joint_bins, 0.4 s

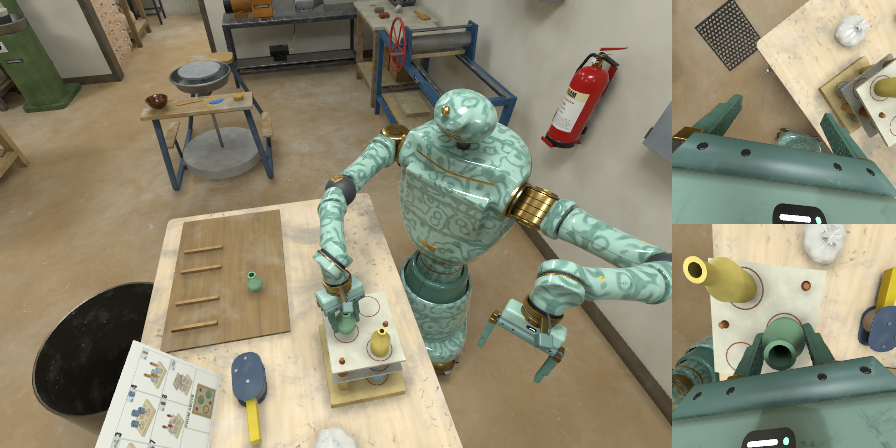R joints 99 -3 -75 44 118 -104 6, 626 39 1003, 7 25 -97, 96 -28 0, 52. L joints 140 75 -113 116 124 -103 77, 477 382 1082, 35 2 -94, 9 -100 1, 110. Torso joints 280. Base. Camera 950 353 1828, -49 -50 -72, -70 71 -3

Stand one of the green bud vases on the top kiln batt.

123 133 128 137 126 132 129 106 128 128 128 128 128 128 128 255 128 128 128 128
